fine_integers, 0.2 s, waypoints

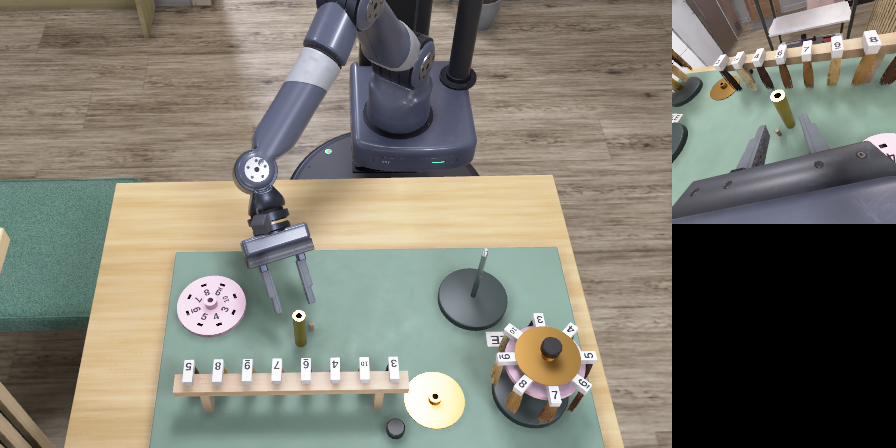R 666 -222 81, 76 28 -58, 34 -94 0, 46. Base. Camera 1303 -160 1144, -60 1 -80, 1 100 0
66591,-22182,8116,-26195,-4555,-13468,4562,0,0,0

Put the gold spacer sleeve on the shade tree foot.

66670,-22192,7870,-26200,-4547,-13489,4562,-19,12,1
